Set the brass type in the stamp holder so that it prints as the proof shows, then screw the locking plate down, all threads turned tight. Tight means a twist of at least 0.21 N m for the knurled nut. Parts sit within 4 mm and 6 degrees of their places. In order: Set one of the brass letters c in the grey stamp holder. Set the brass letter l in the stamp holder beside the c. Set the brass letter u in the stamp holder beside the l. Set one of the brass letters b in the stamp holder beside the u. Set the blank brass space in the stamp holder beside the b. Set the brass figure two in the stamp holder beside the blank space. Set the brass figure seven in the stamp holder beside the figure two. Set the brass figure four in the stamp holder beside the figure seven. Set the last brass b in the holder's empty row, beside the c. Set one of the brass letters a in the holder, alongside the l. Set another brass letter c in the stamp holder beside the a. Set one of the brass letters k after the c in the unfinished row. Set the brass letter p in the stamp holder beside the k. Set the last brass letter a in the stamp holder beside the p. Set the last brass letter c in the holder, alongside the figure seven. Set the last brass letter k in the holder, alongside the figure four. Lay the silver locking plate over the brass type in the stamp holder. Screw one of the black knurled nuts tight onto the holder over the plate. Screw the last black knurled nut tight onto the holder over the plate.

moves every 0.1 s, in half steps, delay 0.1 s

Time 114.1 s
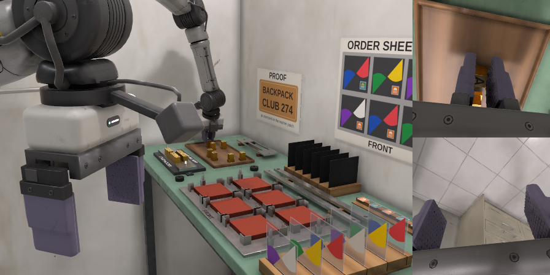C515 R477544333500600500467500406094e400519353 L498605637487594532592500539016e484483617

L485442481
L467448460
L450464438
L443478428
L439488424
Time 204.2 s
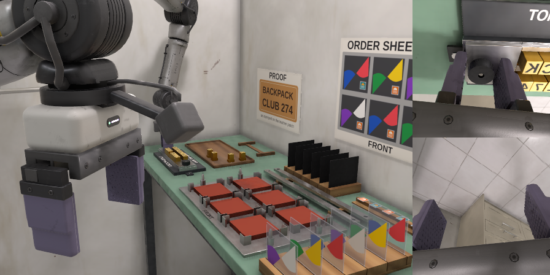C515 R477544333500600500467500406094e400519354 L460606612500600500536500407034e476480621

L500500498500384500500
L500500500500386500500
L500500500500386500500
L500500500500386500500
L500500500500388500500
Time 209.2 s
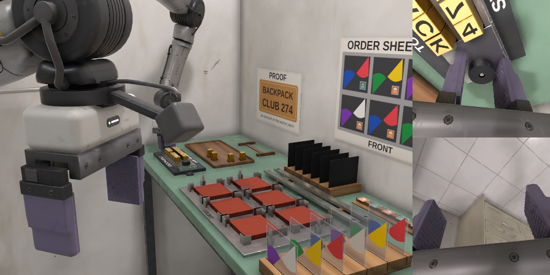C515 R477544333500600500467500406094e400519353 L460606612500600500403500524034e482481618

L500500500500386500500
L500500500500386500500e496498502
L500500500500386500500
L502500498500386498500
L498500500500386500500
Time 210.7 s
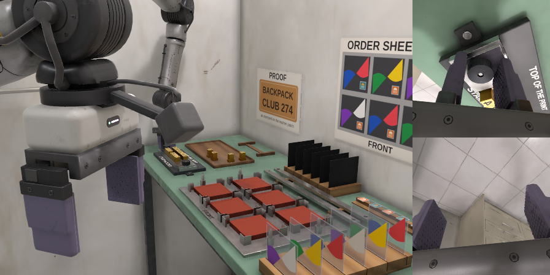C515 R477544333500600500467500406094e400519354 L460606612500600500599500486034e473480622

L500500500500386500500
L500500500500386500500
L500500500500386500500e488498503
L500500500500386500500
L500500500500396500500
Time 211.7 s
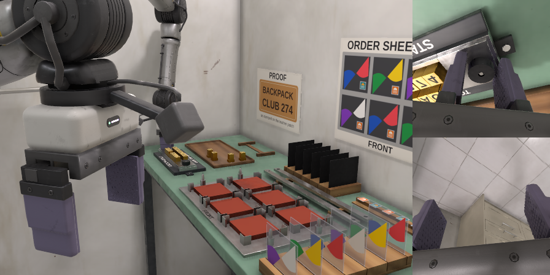C515 R477544333500600500467500406094e400519354 L460606612500600500515500599034e467479623

hold
hold
hold
hold
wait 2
L500500500500546500500
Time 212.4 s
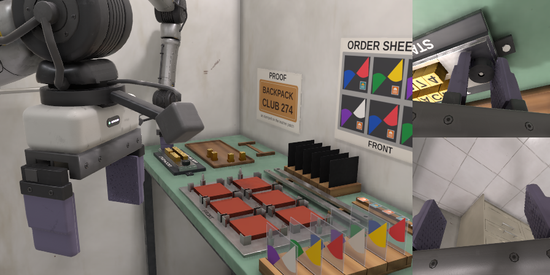C515 R477544333500600500467500406094e400519354 L460606612500600500515500599027e467479623

L500500500500594500500
L500500500500614500500
L500500500500614500500
L500500500500612500500
L500500500500614500500
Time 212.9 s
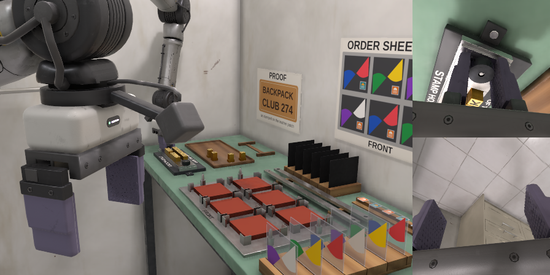C515 R477544333500600500467500406094e400519354 L460606612500600500578500562027e470479622

L500500500500614500500
L500502500500614500500
L500500500500614500500
L502500500500614500500
L502500500500614500500
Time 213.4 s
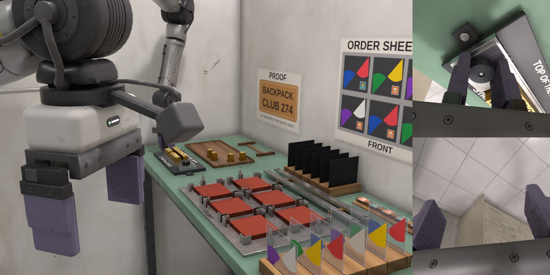C515 R477544333500600500467500406094e400519354 L460606612500600500593500463027e473480621

L502500500500614500500
L502502500500614500500e519504493
L502502500500614500500
L502500500500614500500
L502500500500612500500
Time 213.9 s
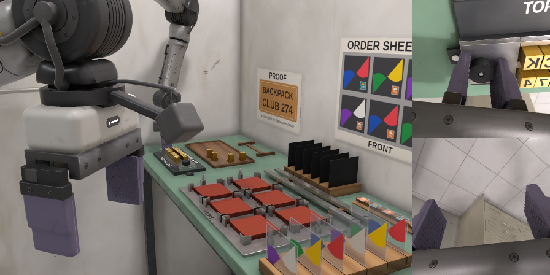C515 R476544333500600500467500406094e400519354 L460606612500600500504500400027e477480620

L502500500500614500500
L502500500500614500500
L500502500500614500500
L500502502500606500500
L500502502500570500500
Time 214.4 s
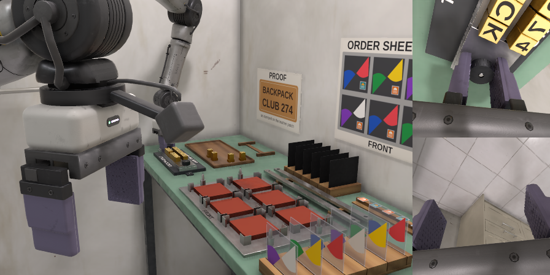C515 R477544333500600500467500406094e400519354 L460606612500600500422500437025e480481619

hold
hold
hold
L500500500500502500510
hold
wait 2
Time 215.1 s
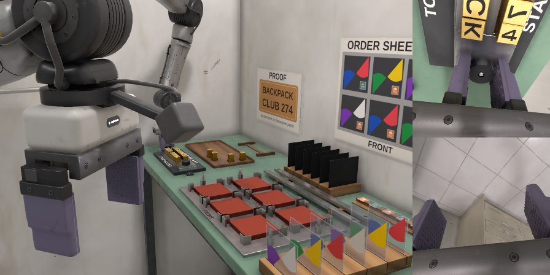C515 R477544333500600500467500406094e400519354 L460606612500600500407500462028e481481619

L500500500500502500500
hold
hold
hold
L500474500
L502446498
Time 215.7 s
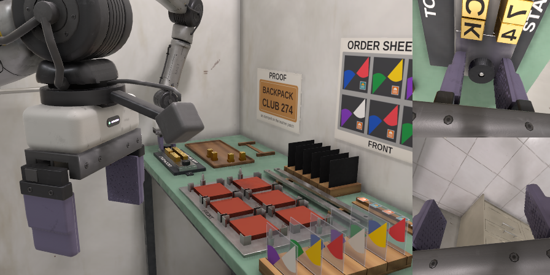C515 R477544333500600500467500406094e400519353 L460606612500600500407500464036e481481619

L508428497496492498500
L517424485490486495500
L528420472486484495500
L541420463486484495540
L551424454486482493540
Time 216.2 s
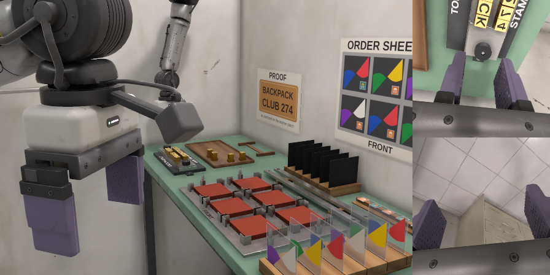C515 R477544333500600500467500406094e400519353 L463588609503600495410500456036e479463623

L558428448488482493540
L560434446488484493540
L562438446489484491540
L564440444489484491540
L564442442489484491539
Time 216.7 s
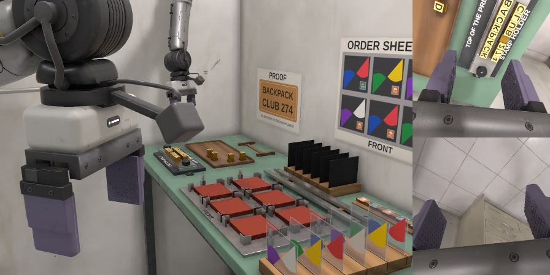C515 R477544333500600500467500406094e400519354 L480568595512598484419500441059e477445623

L566444443489484491500
L564448444489482491500
L553458454489482491500e490478499
L543468465491484491500e484490503
L523482480494490494500
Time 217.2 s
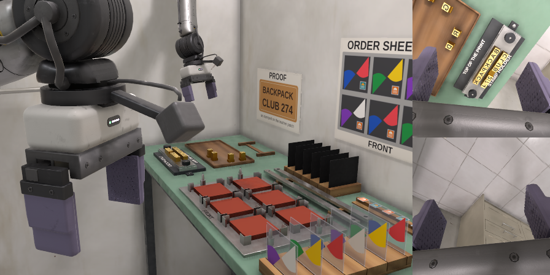C515 R477544333500600500467500406094e400519354 L495555581522595478429500429094e477435621

L509494493
L500500500498500500500
hold
L500500500
hold
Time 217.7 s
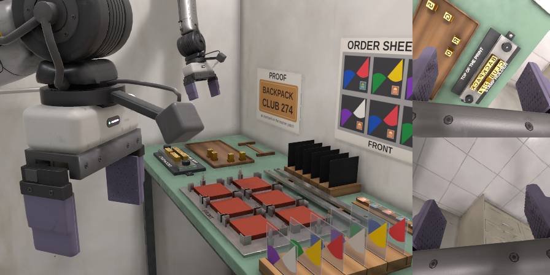C515 R477544333500600500467500406094e400519354 L497553579524594476431500427094e475435621

hold
hold
hold
hold
hold
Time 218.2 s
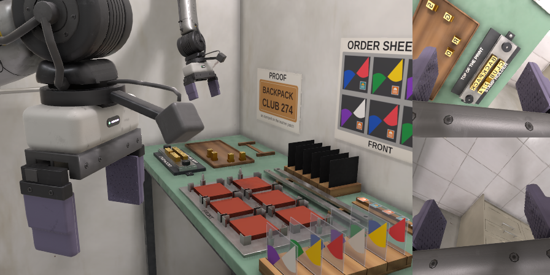C515 R477544333500600500467500406094e400519354 L497553579524594476431500428094e475435621

hold
hold
hold
hold
hold
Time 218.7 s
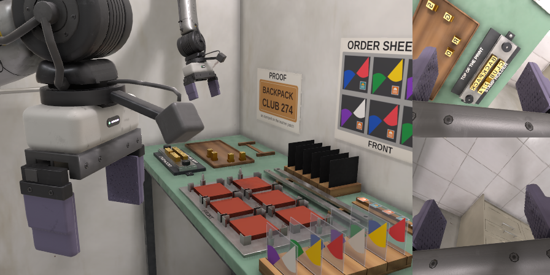C515 R477544333500600500467500406094e400519354 L497553579524594476431500428094e475435621

done
